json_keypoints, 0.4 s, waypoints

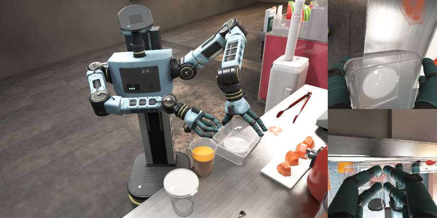R 450 352 942, 47 82 -32, -87 50 0, 2, tips 19 -9 131, 19 9 131, -19 10 131, -19 -9 131. L 448 448 944, 19 23 -95, 55 78 30, 112, tips 19 77 125, 19 -63 131, -19 -63 131, -19 79 124. Camera 1189 283 1510, -84 -14 -52, -10 99 -10
{"right": {"points": [393.5, 253.7, 980.5, 459.6, 346.8, 942.1, 440.2, 357.9, 942.1], "thumb": [18.6, -9.3, 131.2], "index": [18.6, 9.3, 131.1], "middle": [-18.6, 9.6, 131.2], "ring": [-18.6, -8.8, 130.9]}, "left": {"points": [425.6, 420.4, 1058.7, 484.0, 499.7, 963.6, 411.8, 396.7, 924.6], "thumb": [18.9, 77.3, 125.3], "index": [18.6, -63.4, 131.1], "middle": [-18.6, -63.1, 131.3], "ring": [-18.6, 78.6, 124.5]}}

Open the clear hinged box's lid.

{"right": {"points": [396.1, 253.0, 991.5, 461.7, 346.9, 954.1, 442.4, 357.8, 954.1], "thumb": [18.6, -9.2, 131.4], "index": [18.6, 9.2, 131.4], "middle": [-18.6, 9.2, 131.4], "ring": [-18.6, -9.2, 131.4]}, "left": {"points": [427.4, 417.0, 1046.7, 485.5, 496.7, 951.7, 411.1, 395.3, 912.5], "thumb": [18.6, 53.2, 133.9], "index": [18.6, -43.7, 135.4], "middle": [-18.6, -44.4, 135.6], "ring": [-18.6, 46.6, 135.5]}}
